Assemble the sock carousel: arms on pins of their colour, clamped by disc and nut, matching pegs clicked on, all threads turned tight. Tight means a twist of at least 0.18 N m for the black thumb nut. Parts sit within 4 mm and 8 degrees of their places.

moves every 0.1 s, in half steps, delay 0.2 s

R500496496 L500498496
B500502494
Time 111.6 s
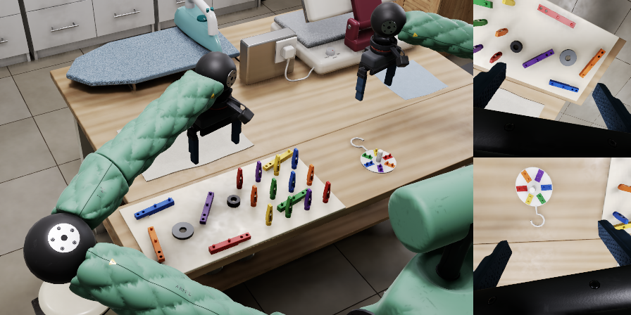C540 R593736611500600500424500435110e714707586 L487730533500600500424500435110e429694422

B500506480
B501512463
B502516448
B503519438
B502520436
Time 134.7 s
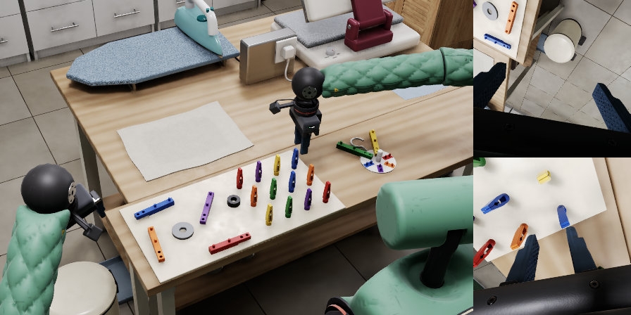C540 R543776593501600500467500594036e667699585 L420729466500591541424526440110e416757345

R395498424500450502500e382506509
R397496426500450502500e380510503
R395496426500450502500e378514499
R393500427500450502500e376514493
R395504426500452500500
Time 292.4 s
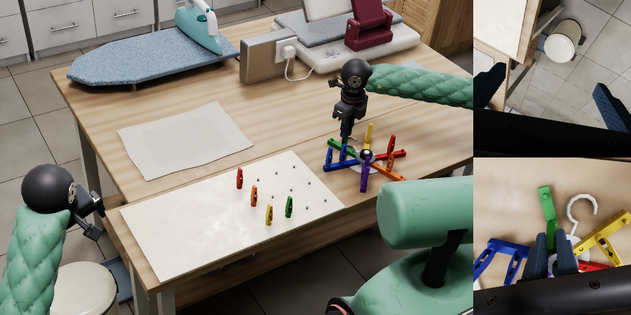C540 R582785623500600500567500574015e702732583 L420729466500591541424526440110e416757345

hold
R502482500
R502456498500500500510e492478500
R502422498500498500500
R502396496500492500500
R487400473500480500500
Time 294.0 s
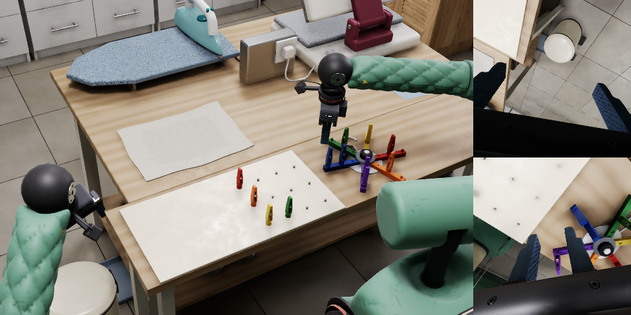C540 R557760582501600501507499600032e680717588 L420729466500591541424526440110e416757345

R437514395498456502500e411496518
R444532404498456500500e411508518
R448554414500456500500
R463566438500464500500
R483562469498474500500
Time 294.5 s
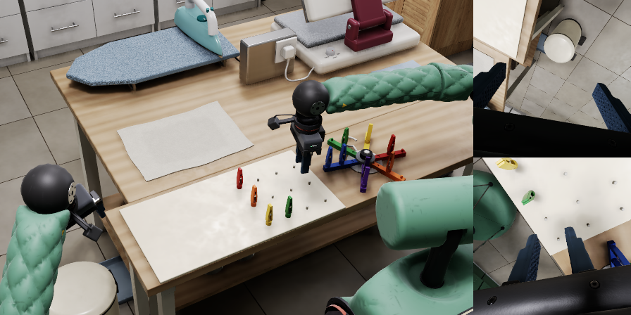C540 R540766555501600500467500594032e658717592 L420729466500591541424526440110e416757345

R498538490498484502500
hold
R504498498
hold
hold
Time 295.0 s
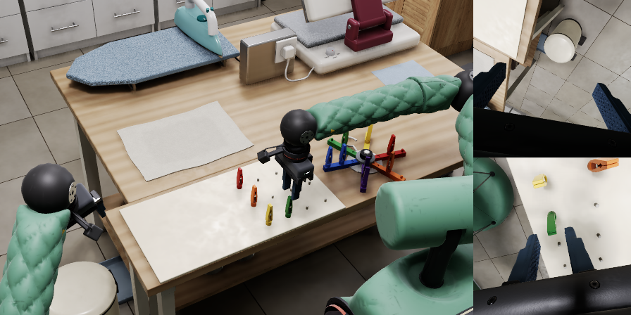C540 R536777548500600500451500587032e654723594 L421729466500591541424526440110e416757345

R502506500
R502516500
R502528500
R502538500500500500488
R504538498e494518504
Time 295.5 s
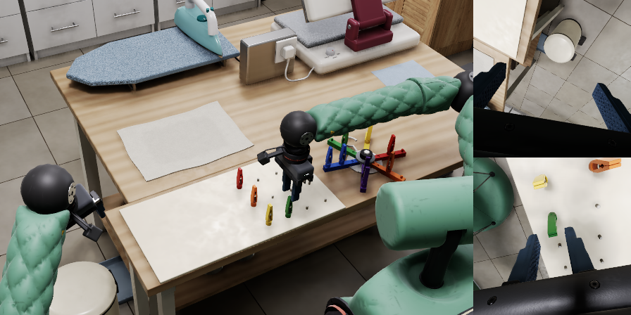C540 R536779548500600500451500587032e654724594 L420729466500591541424526440110e416757345

R504530498
R502516498
hold
hold
R502496500500500500480
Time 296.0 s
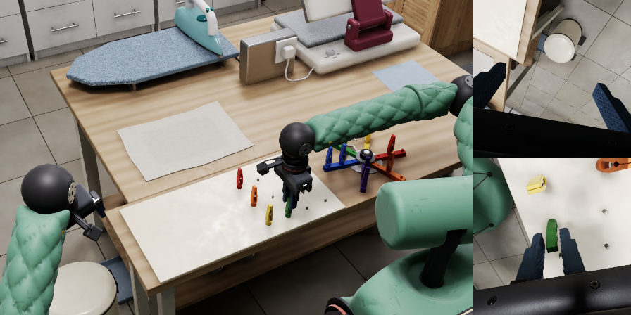C540 R536787548500600500451500587020e654728595 L420729466500591541424526440110e416757345

hold
hold
hold
R504474500
R504448502500504500500
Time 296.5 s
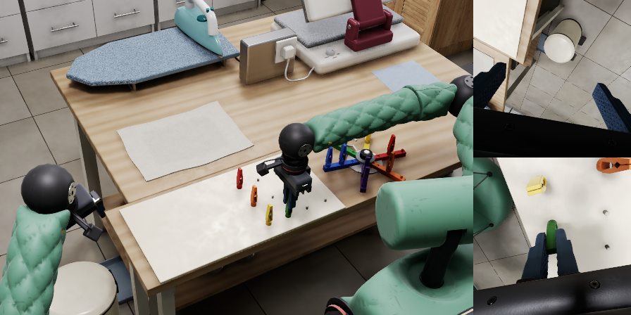C540 R536787548500600500451500587011e654728595 L420729466500591541424526440110e416757345

R511416514500518500500
R517402531500532500500
R531406561500540500500e543454484
R544428584500540500500
R553454604500540500500
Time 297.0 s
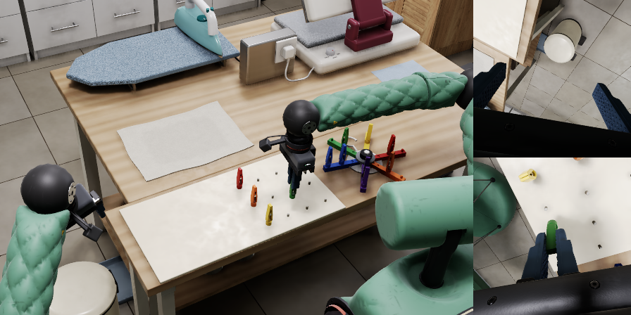C540 R539768555500600500469500595011e660718592 L420729466500591541424526440110e416757345

R555474610502540500500
R555490612502540500500
R555494612502542500500e554510490
R555498612500542500500e548510490
R555498610502540500500e540508490
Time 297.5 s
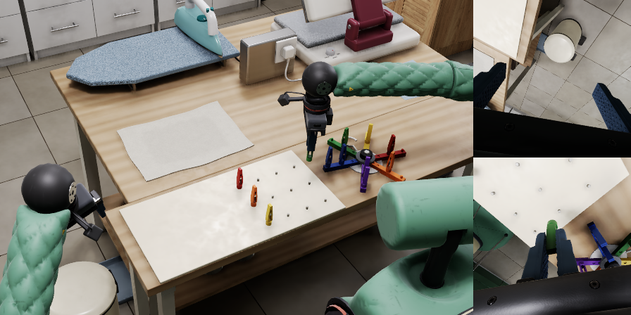C540 R553762584500600500506500600011e678718589 L420729466500591541424526440110e416757345

R555498610502540500500e536508490
R557500614502540500500
R555510612502540500500
R553524606502540500500
R548550594500540500500
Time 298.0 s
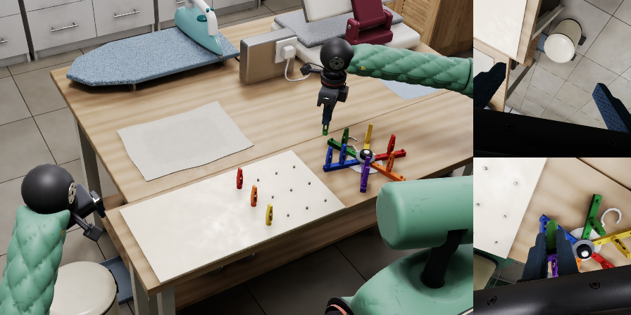C540 R566763614500600500541500591011e689721586 L420729466500591541424526440110e416757345

R539570576500538500500
R524572545502530500500e502526504
R509558516502518500500
R502532502
R502510498
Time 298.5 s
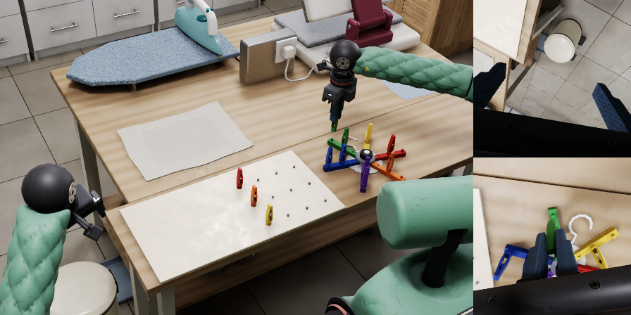C540 R574778630500600500566500575011e692727586 L420729466500591541424526440110e416757345

hold
hold
R504506498
R504512498
R502516498
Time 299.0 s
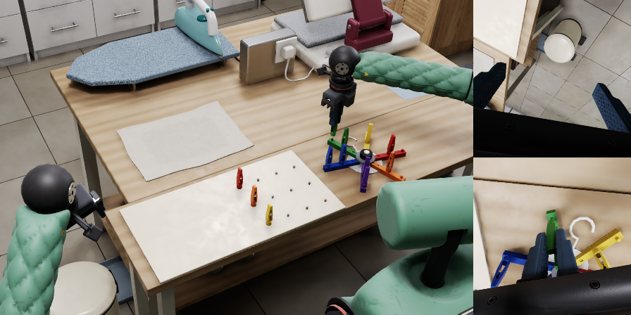C540 R574780630500600500566500575011e693728586 L420729466500591541424526440110e416757345

R502514500
R502514500
R502514498
R502520498
R502528498
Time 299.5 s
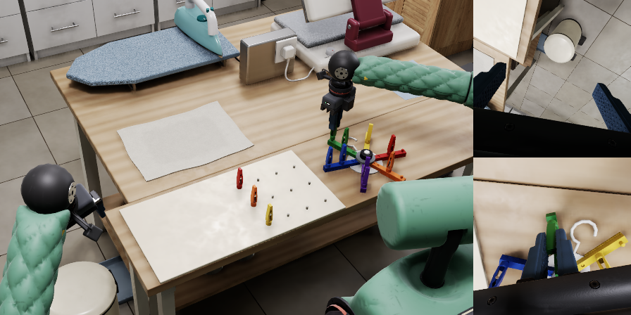C540 R574784630500600500566500575011e693730586 L420729466500591541424526440110e416757345

R502526500
R504516500
R504506500
R502498498
R502494498
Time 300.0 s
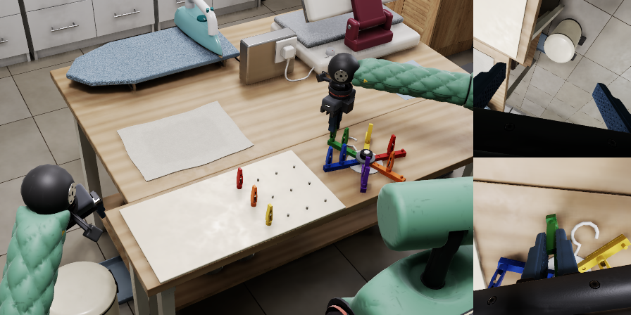C540 R574786630500600500566500575011e693731587 L420729466500591541424526440110e416757345

hold
hold
hold
hold
R504496500500502500500
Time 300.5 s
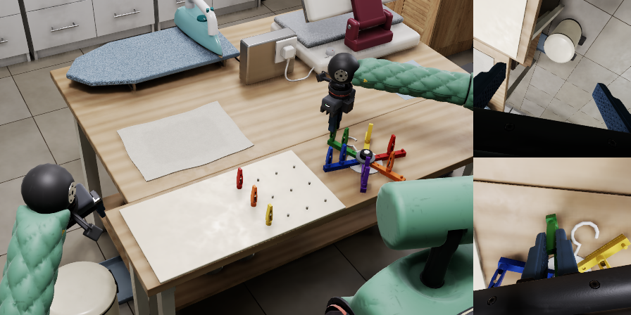C540 R574785630500600500566500575011e693731587 L420729466500591541424526440110e416757345

R504498500500502500511
hold
hold
R502496498
R502484498
R502464500
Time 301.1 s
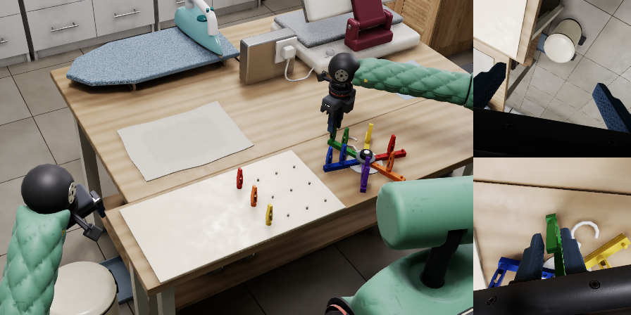C540 R574785630500600500567500575022e693731586 L420729466500591541424526440110e416757345

R502434500500498500510
R502404498500494500500e486462499
R489398482500486500500e476456501
R466412457500472500500e466462505
R443446432500462500500e454476512
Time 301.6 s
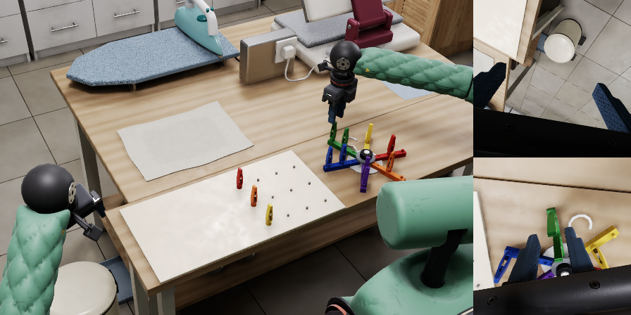C540 R574770630500600500564500577032e692723586 L420729466500591541424526440110e416757345

R430476419500460500500e447490516
R424492411500462500500e439494519
R422498405500460500500e433494519
R424498407500460502500e433492517
R424498407498460502500e427496517
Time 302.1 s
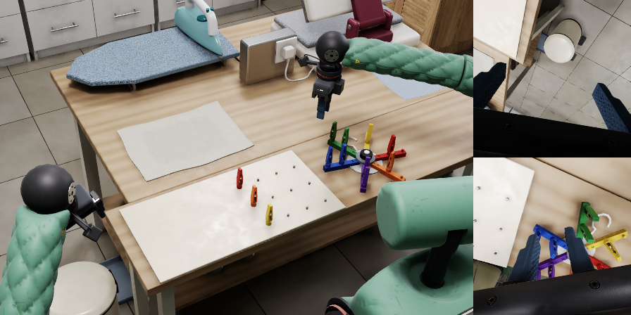C540 R557761610501600501536499593032e679718589 L420729466500591541424526440110e416757345

R422498405498460500500e419496518
R424498407500462500500e415492514
R422498405500462500500
R424496407500462500500
R424500407498460502500
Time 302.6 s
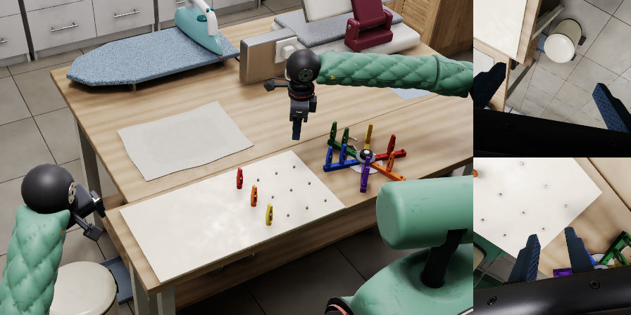C540 R536761586500600501500499600032e660716592 L420729466500591541424526440110e416757345

R424506407498460502500
R430526419500462500500e406510504
R443554430500462500500e418524506
R464570454500466500500
R483566477498474502500
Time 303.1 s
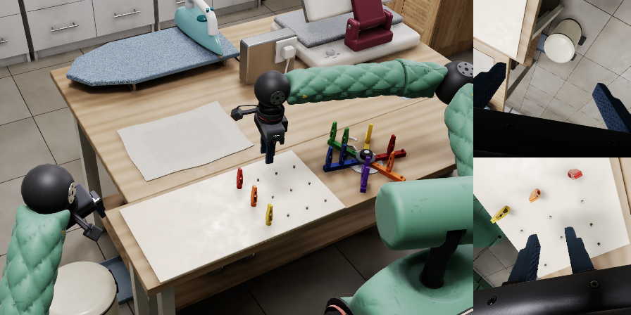C540 R517765563501600501465500594032e638717593 L420729466500591541424526440110e416757345

R498544492500484502500
R502520498
R502502498
hold
hold
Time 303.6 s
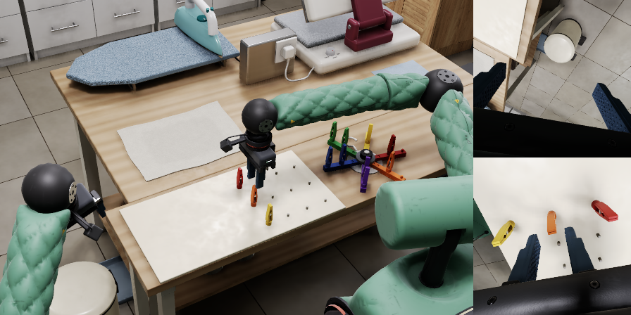C540 R513777558500600500450500587032e634723594 L421729466499591541424526440110e416756345

hold
hold
R504496502
hold
hold
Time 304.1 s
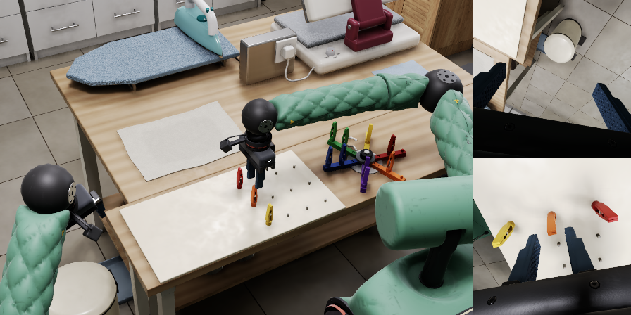C540 R513777558500600500450500587032e634723594 L420729466500591541424526440110e416756345

hold
R502508498
R502520498
R502534498
R502540498500500500488
R504536500
